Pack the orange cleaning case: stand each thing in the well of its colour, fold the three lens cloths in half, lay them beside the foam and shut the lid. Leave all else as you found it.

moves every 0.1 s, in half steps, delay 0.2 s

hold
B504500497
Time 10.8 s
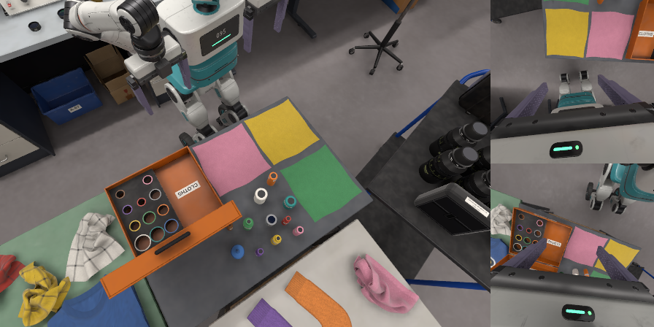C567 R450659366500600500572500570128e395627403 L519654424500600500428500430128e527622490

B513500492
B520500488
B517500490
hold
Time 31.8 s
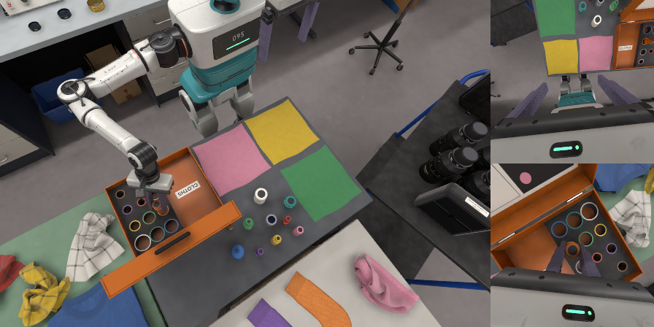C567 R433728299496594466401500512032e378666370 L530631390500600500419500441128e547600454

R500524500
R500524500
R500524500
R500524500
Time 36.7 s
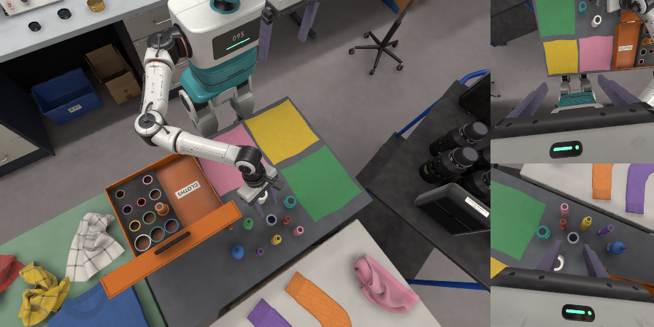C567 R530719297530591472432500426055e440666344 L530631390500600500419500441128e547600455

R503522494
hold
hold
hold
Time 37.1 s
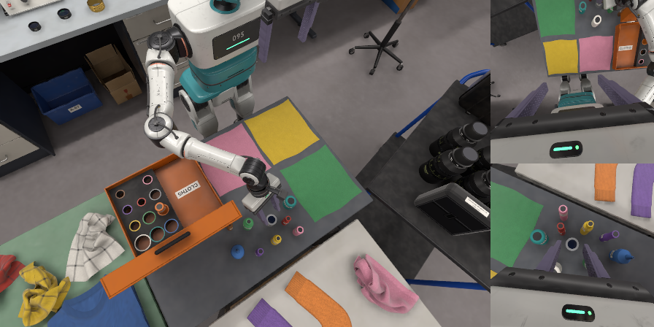C567 R533727294531591472433500426055e444670345 L530631390500600500419500441128e547600454

hold
R503518496
R505538495
R507548493
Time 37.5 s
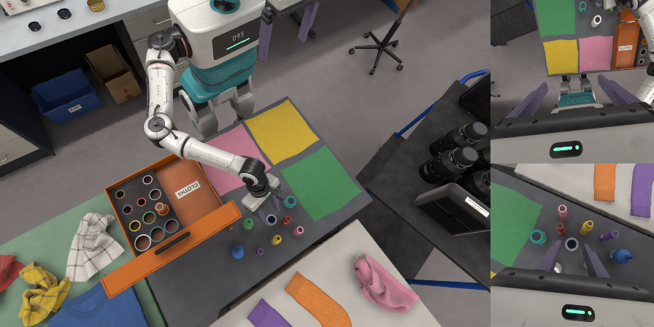C567 R533727293531591472433500426055e444670345 L530631390500600500419500441128e547600454

R507546493
R507540495
R504530497
R502516498
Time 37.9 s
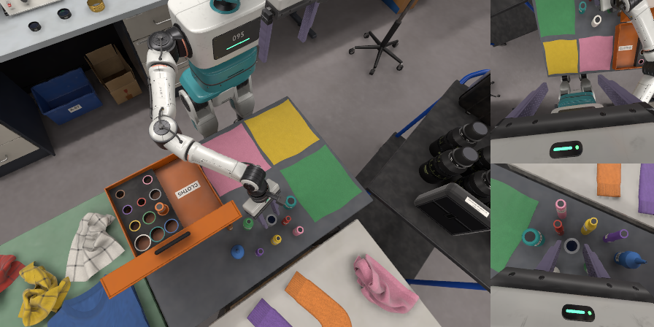C567 R534737292531591472433500426055e446674345 L530631390500600500419500441128e547600454

hold
R500500500
R500500500500500500496
hold
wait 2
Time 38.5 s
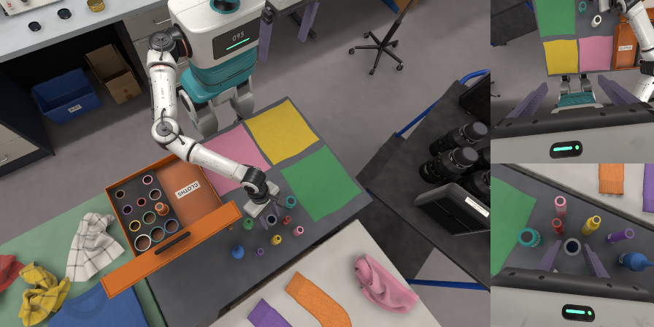C567 R535740292531591472433500426055e447676346 L530631390500600500419500441128e547600454

R500500500500500500496
hold
R500500500500500500496
hold
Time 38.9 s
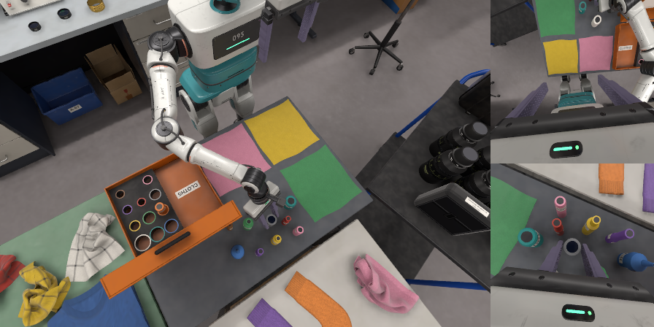C567 R535740292531591472433500426047e447676346 L530631390500600500419500441128e547600454

R500500500500500500496
hold
R500500500500500500496
hold
